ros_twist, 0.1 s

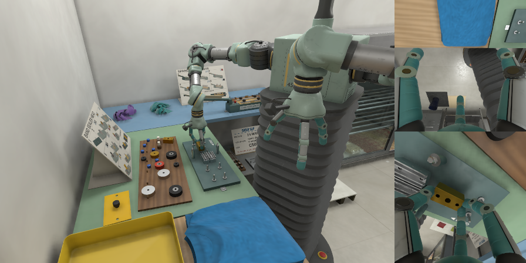R 219 -450 68, 0 0 -100, -50 -86 0, 39, tips 0 -60 147, 7 8 147, -8 8 148. L 436 122 360, 0 0 -100, 0 -100 0, 142, tips 0 82 147, 71 -41 147, -71 -41 147. Base. Camera 971 299 674, -63 -63 -46, -69 72 -4

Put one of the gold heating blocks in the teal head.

right_twist: {linear: {x: 0.009, y: -0.002, z: -0.013}, angular: {x: -0.01, y: 0.01, z: 0.09}}
right_gripper: {position: 0.024}
right_thumb: {thumb_x: 0.000, thumb_y: 0.000, thumb_z: 0.000}
right_index: {index_x: 0.000, index_y: 0.000, index_z: 0.000}
right_middle: {middle_x: 0.000, middle_y: 0.000, middle_z: 0.000}
left_twist: {linear: {x: 0.000, y: 0.000, z: 0.000}, angular: {x: 0.00, y: 0.00, z: 0.00}}
left_gripper: {position: 0.142}
left_thumb: {thumb_x: 0.000, thumb_y: 0.000, thumb_z: 0.000}
left_index: {index_x: 0.000, index_y: 0.000, index_z: 0.000}
left_middle: {middle_x: 0.000, middle_y: 0.000, middle_z: 0.000}
cmd_vel: {linear: {x: 0.000, y: 0.000}, angular: {z: 0.00}}
